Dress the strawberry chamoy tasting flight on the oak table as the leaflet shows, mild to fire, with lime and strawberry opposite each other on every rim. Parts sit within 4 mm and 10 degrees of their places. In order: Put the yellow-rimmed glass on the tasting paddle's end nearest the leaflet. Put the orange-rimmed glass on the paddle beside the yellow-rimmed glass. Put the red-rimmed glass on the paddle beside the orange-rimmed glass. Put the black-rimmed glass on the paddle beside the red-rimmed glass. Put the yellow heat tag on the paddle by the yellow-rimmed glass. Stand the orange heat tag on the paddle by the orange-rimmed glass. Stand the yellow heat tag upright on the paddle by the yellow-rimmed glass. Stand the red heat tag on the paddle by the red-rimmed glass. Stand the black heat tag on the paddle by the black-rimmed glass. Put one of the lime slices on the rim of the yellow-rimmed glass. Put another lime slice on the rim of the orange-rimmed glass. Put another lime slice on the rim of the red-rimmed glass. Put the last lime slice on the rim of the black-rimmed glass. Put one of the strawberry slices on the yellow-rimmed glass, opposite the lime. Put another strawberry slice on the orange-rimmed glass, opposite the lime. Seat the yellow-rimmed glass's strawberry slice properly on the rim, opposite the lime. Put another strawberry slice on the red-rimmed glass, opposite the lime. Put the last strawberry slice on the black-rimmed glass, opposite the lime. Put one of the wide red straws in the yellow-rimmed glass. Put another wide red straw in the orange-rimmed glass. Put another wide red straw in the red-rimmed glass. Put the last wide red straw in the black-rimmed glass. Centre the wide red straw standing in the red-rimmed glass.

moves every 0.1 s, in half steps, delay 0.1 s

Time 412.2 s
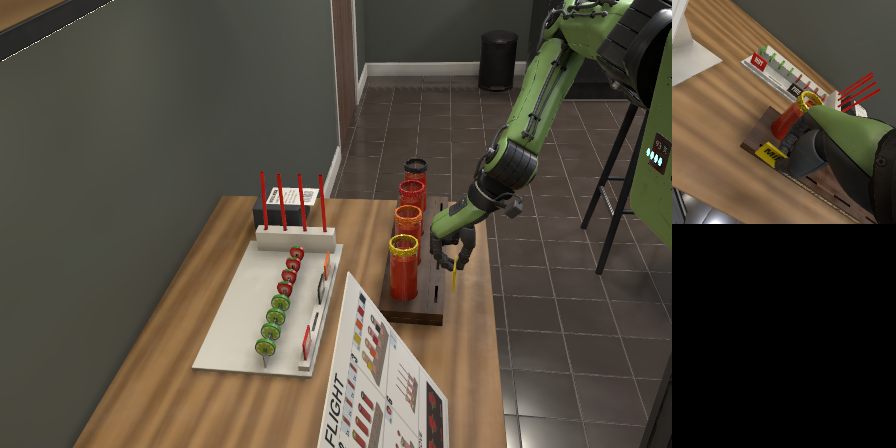C533 R545674478511599501402511516000t515540624i521555622m503554624r490540566e602581522

R478518510494496508500
R468524513493494511500
R468524513491494511500
R476520510493496511500
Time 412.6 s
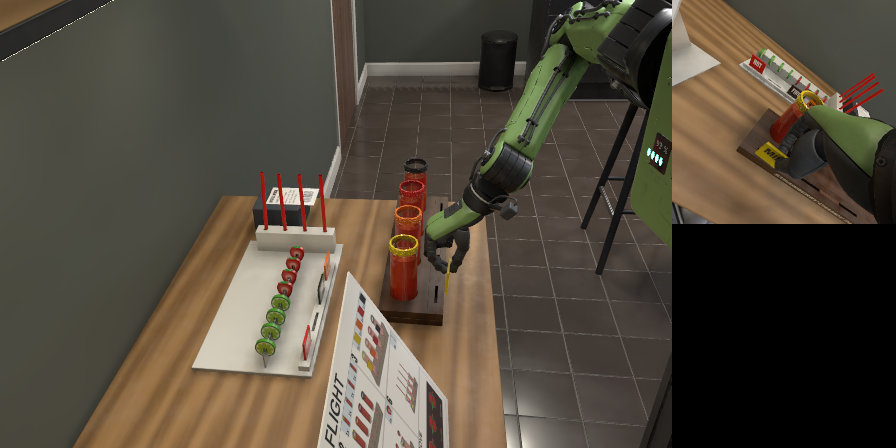C533 R541678479507600498401507513000t515540624i521555622m503554624r490540566e605585521

R485516505496496508500
R494512500497498505500
R497508499
R500506500501500502500
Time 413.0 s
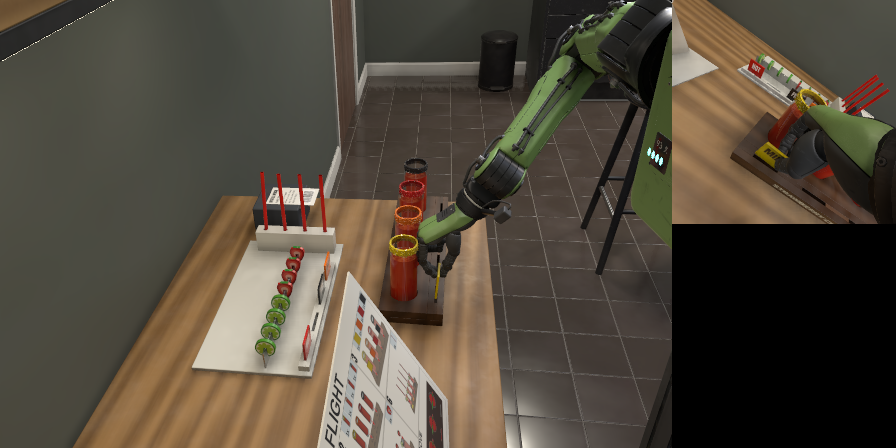C533 R538681481501600494401502510000t515540624i521555622m503554624r490540566e609590519

R502506499
R506504498
R509502497499500498500
R514500497499500496500
